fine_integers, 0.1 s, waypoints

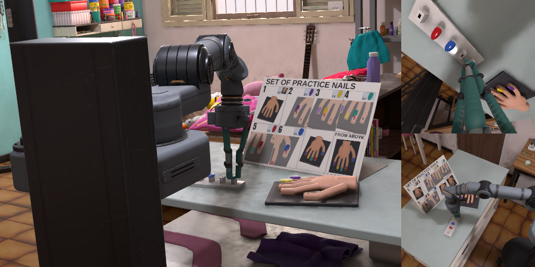R 650 195 44, -15 -3 -99, 98 12 -15, 18. Base. Camera -831 -757 577, 79 56 -23, 57 -82 -7
65049,19536,4377,-20198,-22791,1818,1794,0,0,0

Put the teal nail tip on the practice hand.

65049,19536,5377,-20193,-22796,1818,1417,-78,1,0
